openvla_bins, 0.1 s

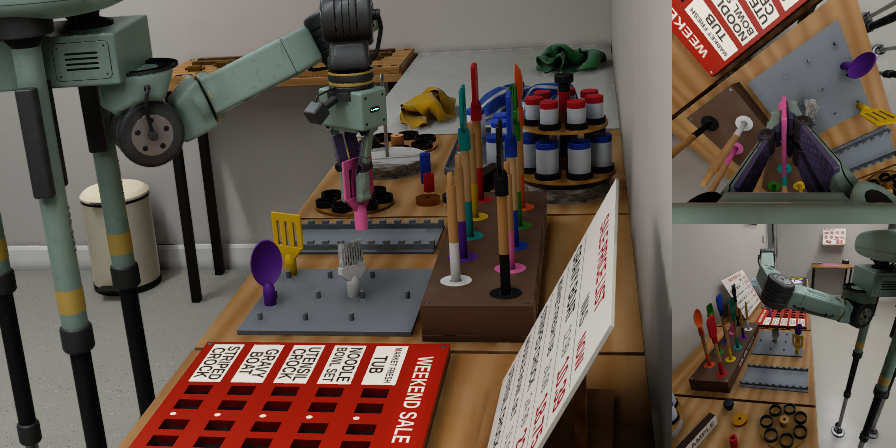R 32 -50 1605, 7 95 30, -70 -17 69, 4. Base. Camera 655, -8 -95 -31

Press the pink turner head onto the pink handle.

145 116 128 127 115 124 0 128 128 128
